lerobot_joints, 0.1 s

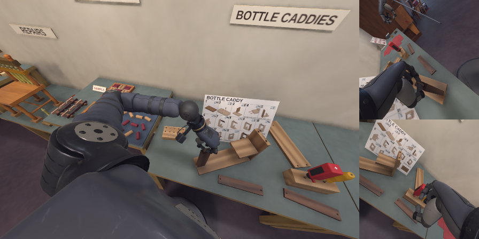R joints 52 88 -53 116 89 -52 -1, 468 -361 314, 0 1 -100, 88 48 1, 7, tips 18 31 106, 18 63 108, 7 44 74, -10 40 66, -21 39 59. L joints 47 57 -63 131 73 -59 -11, 363 110 220, -1 0 -100, -23 97 0, 0, tips 18 -35 106, 19 -53 107, 6 -45 62, -10 -43 56, -22 -42 51. Torso joints 820. Base. Head 40 51. Camera 109 49 726, 48 41 -77, 64 -77 0
{"right_j1.pos": 52.1, "right_j2.pos": 87.7, "right_j3.pos": -53.4, "right_j4.pos": 116.3, "right_j5.pos": 88.9, "right_j6.pos": -52.2, "right_j7.pos": -0.7, "right_grip.pos": 7, "right_thumb_x.pos": 17.6, "right_thumb_y.pos": 31.3, "right_thumb_z.pos": 106.4, "right_index_x.pos": 17.9, "right_index_y.pos": 63.0, "right_index_z.pos": 107.6, "right_middle_x.pos": 6.5, "right_middle_y.pos": 43.8, "right_middle_z.pos": 74.2, "right_ring_x.pos": -9.8, "right_ring_y.pos": 40.0, "right_ring_z.pos": 66.2, "right_little_x.pos": -21.5, "right_little_y.pos": 39.2, "right_little_z.pos": 59.3, "left_j1.pos": 46.6, "left_j2.pos": 57.1, "left_j3.pos": -63.5, "left_j4.pos": 130.7, "left_j5.pos": 73.0, "left_j6.pos": -59.4, "left_j7.pos": -11.5, "left_grip.pos": 0, "left_thumb_x.pos": 17.5, "left_thumb_y.pos": -35.0, "left_thumb_z.pos": 106.1, "left_index_x.pos": 19.4, "left_index_y.pos": -53.5, "left_index_z.pos": 107.2, "left_middle_x.pos": 6.4, "left_middle_y.pos": -45.2, "left_middle_z.pos": 62.3, "left_ring_x.pos": -10.1, "left_ring_y.pos": -43.2, "left_ring_z.pos": 55.5, "left_little_x.pos": -22.1, "left_little_y.pos": -42.1, "left_little_z.pos": 50.8, "t1.pos": 820.3, "forward.pos": 0.0, "left.pos": 0.0, "turn_left.pos": 0.0, "pan.pos": 40.1, "tilt.pos": 50.8}

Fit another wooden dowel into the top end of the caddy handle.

{"right_j1.pos": 52.1, "right_j2.pos": 87.7, "right_j3.pos": -53.4, "right_j4.pos": 116.3, "right_j5.pos": 88.9, "right_j6.pos": -52.2, "right_j7.pos": -0.7, "right_grip.pos": 7, "right_thumb_x.pos": 17.7, "right_thumb_y.pos": 31.2, "right_thumb_z.pos": 106.4, "right_index_x.pos": 17.9, "right_index_y.pos": 62.0, "right_index_z.pos": 107.5, "right_middle_x.pos": 5.7, "right_middle_y.pos": 43.8, "right_middle_z.pos": 73.8, "right_ring_x.pos": -9.8, "right_ring_y.pos": 40.0, "right_ring_z.pos": 65.9, "right_little_x.pos": -21.1, "right_little_y.pos": 39.2, "right_little_z.pos": 59.1, "left_j1.pos": 46.2, "left_j2.pos": 57.0, "left_j3.pos": -63.7, "left_j4.pos": 130.5, "left_j5.pos": 72.6, "left_j6.pos": -59.1, "left_j7.pos": -11.7, "left_grip.pos": 0, "left_thumb_x.pos": 18.6, "left_thumb_y.pos": -38.2, "left_thumb_z.pos": 103.9, "left_index_x.pos": 19.3, "left_index_y.pos": -50.3, "left_index_z.pos": 105.4, "left_middle_x.pos": 6.4, "left_middle_y.pos": -44.5, "left_middle_z.pos": 63.1, "left_ring_x.pos": -10.2, "left_ring_y.pos": -43.5, "left_ring_z.pos": 55.4, "left_little_x.pos": -21.7, "left_little_y.pos": -42.1, "left_little_z.pos": 50.8, "t1.pos": 820.3, "forward.pos": 0.0, "left.pos": 0.0, "turn_left.pos": 0.0, "pan.pos": 39.9, "tilt.pos": 50.8}
